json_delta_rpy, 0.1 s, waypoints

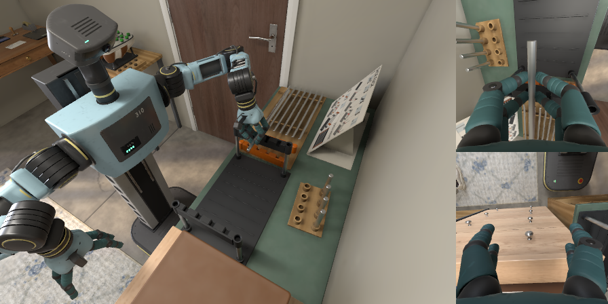R 302 -340 255, 0 0 -100, 0 100 0, 112, tips 19 -66 131, 19 66 131, -19 66 131, -19 -66 131. L 433 246 238, 25 1 -97, -97 -6 -25, 5, tips 19 10 130, 19 -11 131, -19 -11 131, -19 11 131. Base. Camera 707 -274 835, -41 52 -75, 83 55 -7

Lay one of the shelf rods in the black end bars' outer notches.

{"right": {"position": {"x": -0.1, "y": -0.6, "z": -0.1}, "rotation": {"roll": 0.1, "pitch": 0.0, "yaw": 0.0}, "thumb": {"thumb_x": 0.0, "thumb_y": 0.1, "thumb_z": 0.0}, "index": {"index_x": 0.0, "index_y": -0.1, "index_z": 0.0}, "middle": {"middle_x": 0.0, "middle_y": -0.1, "middle_z": 0.0}, "ring": {"ring_x": 0.0, "ring_y": 0.1, "ring_z": 0.0}}, "left": {"position": {"x": 46.8, "y": -138.1, "z": 11.2}, "rotation": {"roll": -0.1, "pitch": -0.4, "yaw": -0.2}, "grip": 0.00, "thumb": {"thumb_x": 0.0, "thumb_y": -12.2, "thumb_z": -5.7}, "index": {"index_x": 0.0, "index_y": 22.0, "index_z": -11.3}, "middle": {"middle_x": 0.0, "middle_y": 21.0, "middle_z": -11.3}, "ring": {"ring_x": 0.0, "ring_y": -21.2, "ring_z": -10.6}}, "base": {"forward": 1.0, "left": -0.7, "turn_left": 0.0}}
